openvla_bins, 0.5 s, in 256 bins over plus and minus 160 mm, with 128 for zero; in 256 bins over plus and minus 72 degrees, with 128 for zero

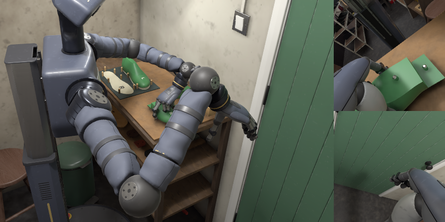R 178 68 981, -5 82 57, 96 -11 25, 96, tips 15 -12 123, 21 106 124, 4 106 125, -13 107 122, -28 104 102. L -12 6 1552, -5 82 57, 83 -29 49, 78, tips 15 -2 125, 23 -95 127, 6 -96 125, -10 -41 58, -21 -40 52. Base. Camera 925, 5 -82 -57

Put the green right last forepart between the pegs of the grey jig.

128 128 128 128 128 128 255 128 128 128 128 128 128 128 128 128 128 128 128 128 128 128 71 70 166 128 128 128 167 128 128 128 128 128 128 128 128 128 128 128 127 128 128 128 128 128 128
